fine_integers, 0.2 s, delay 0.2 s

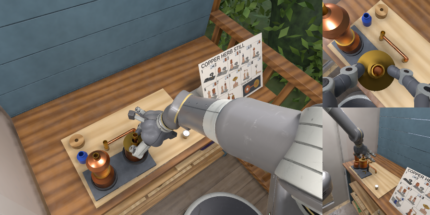R 595 -21 215, 49 7 -87, 17 -99 2, 42, tips 0 -34 176, 30 112 168, 0 31 178, -30 111 168. Base. Camera 424 313 940, 16 -56 -81, -92 -38 7
59531,-2145,21483,-30000,-2636,-8045,4175,0,-3385,17572,3034,11150,16788,0,3121,17795,-3034,11120,16774,0,0,0

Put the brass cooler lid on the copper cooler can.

59238,-2204,22661,-30005,-2638,-8043,4669,0,-3708,17573,3034,12380,15775,0,3202,17789,-3034,12366,15772,5,1,-3
